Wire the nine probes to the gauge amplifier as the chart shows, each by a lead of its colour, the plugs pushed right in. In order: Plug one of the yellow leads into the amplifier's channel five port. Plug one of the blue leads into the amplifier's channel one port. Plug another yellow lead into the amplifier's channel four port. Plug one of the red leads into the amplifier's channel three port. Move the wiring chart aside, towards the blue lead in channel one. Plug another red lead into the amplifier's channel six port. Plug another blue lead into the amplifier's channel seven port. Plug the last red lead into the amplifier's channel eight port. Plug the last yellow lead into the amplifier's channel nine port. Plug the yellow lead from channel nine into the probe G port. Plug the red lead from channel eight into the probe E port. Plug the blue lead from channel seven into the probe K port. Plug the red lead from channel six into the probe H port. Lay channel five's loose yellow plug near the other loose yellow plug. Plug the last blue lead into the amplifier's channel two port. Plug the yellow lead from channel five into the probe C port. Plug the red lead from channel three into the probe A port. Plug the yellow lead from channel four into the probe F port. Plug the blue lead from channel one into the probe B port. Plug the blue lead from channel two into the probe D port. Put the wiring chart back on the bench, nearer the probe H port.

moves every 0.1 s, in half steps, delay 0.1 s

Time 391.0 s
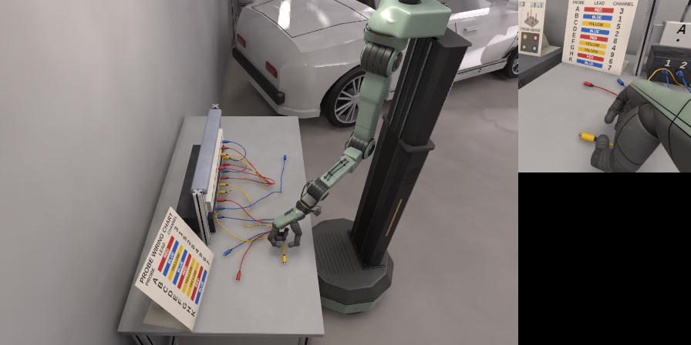C542 R521774443499585447400500503012t522534629i523579631m507552589r487548580e607726543

R500518484
R498534473
R499546469
R501542478
R500530490
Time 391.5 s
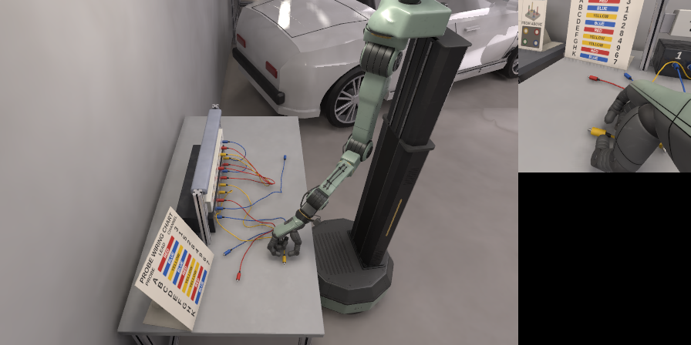C542 R521783437499585447400500502012t522534629i523579631m507552589r487548580e604726539

R500516498
hold
hold
Rt500501500i500498500
R500502500t500504500i501495500
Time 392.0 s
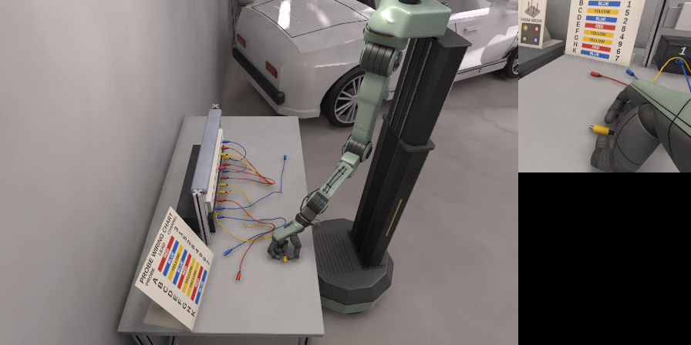C542 R521786436499585447400500503012t522534629i523578631m507552589r486548580e603726538

Ri501495500
Rt500504500i501495500
Ri500495500
Ri500495500
Rt499502500i500495500
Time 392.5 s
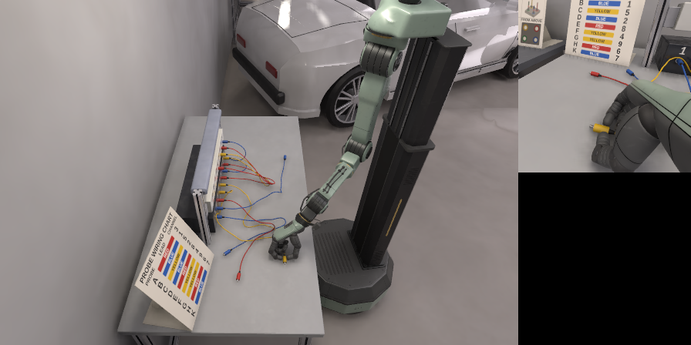C542 R521786436499585447400500503003t523539628i524571631m507552589r486548580e603726538

Rt499503500i500495500
Rt500503499i501496498
Rt501511495i502489494m500500497r500501497
R500498500t502518491i504483489m501500496r500500496
R500492500t502519491i504482489m501500496
